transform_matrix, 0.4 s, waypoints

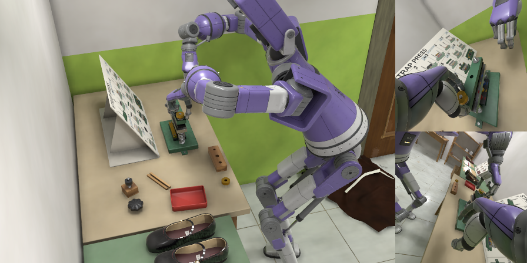R 420 -220 142, 0 0 -100, 0 100 0, 49, tips 15 15 124, 24 79 126, 7 79 126, -10 40 66. L 462 26 158, -1 0 -100, -85 53 1, 39, tips 15 -19 124, 24 -74 126, 6 -74 125, -10 -40 66. Base. Camera 335 1490 1155, 4 -80 -59, -100 -2 -3
right matrix: -1.000 -0.004 0.000 0.420 -0.004 1.000 -0.004 -0.220 0.000 -0.004 -1.000 0.142; gripper: 0.049; thumb: 0.015 0.015 0.124; index: 0.024 0.079 0.126; middle: 0.007 0.079 0.126; ring: -0.010 0.040 0.066
left matrix: -0.528 -0.849 -0.010 0.462 -0.850 0.528 0.001 0.026 0.004 0.009 -1.000 0.158; gripper: 0.039; thumb: 0.015 -0.019 0.124; index: 0.024 -0.074 0.126; middle: 0.006 -0.074 0.125; ring: -0.010 -0.040 0.066
base: 0.000 0.000 0.000

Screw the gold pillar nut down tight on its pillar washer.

right matrix: -1.000 -0.004 0.001 0.420 -0.004 1.000 -0.003 -0.220 -0.001 -0.003 -1.000 0.142; middle: 0.007 0.080 0.126; ring: -0.010 0.040 0.065
left matrix: 0.334 -0.943 -0.002 0.464 -0.943 -0.334 -0.001 0.026 0.000 0.002 -1.000 0.159; thumb: 0.015 -0.020 0.124; index: 0.024 -0.072 0.126; middle: 0.006 -0.073 0.125
